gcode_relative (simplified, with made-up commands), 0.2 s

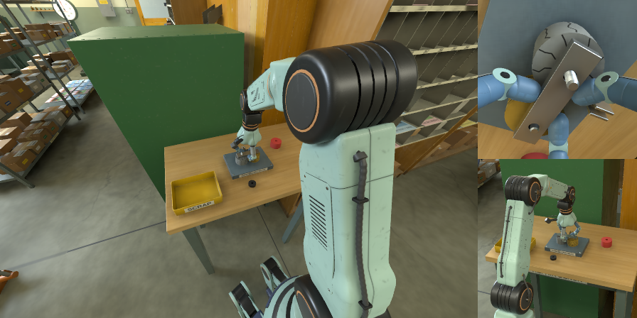R 456 -162 52, 9 -2 -100, 96 -27 9, 27, tips 0 -24 132, 17 11 131, -18 11 131. Camera 50 163 525, 59 -41 -70, -57 -82 0

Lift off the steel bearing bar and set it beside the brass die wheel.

G91 G1 X0.0 Y0.0 Z0.0 A0.0 B0.0 C0.0 S12.3
M100 (index) -0.8 -1.2 0.0
M100 (middle) 1.1 -1.3 0.0
